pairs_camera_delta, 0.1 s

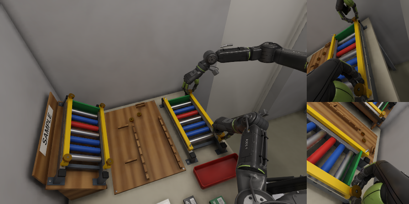R 224 -69 1036, 7 71 70, -96 23 -14, 18, tips 15 30 124, 24 63 125, 6 64 125, -9 40 64, -21 39 57. L 322 152 802, 7 72 69, 55 55 -63, 22, tips 16 -27 125, 24 -64 126, 6 -65 125, -10 -40 66, -21 -39 59. Base. Camera 782, -6 -72 -70

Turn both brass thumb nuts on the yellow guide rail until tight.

R: position x=+0 y=+0 z=-1 rotation rx=+0.7 ry=+13.5 rz=+13.4 grip=-15 thumb thumb_x=+5 thumb_y=+36 thumb_z=-16 index index_x=-3 index_y=-20 index_z=-7 middle middle_x=-1 middle_y=-19 middle_z=-9 ring ring_x=+0 ring_y=+0 ring_z=-3 little little_x=+1 little_y=+1 little_z=-2 | L: position x=-1 y=+0 z=+0 rotation rx=+1.5 ry=+12.0 rz=+11.3 grip=-19 thumb thumb_x=+3 thumb_y=-36 thumb_z=-15 index index_x=-3 index_y=+17 index_z=-7 middle middle_x=-1 middle_y=+18 middle_z=-7 ring ring_x=+0 ring_y=+0 ring_z=-3 little little_x=+0 little_y=-1 little_z=-2
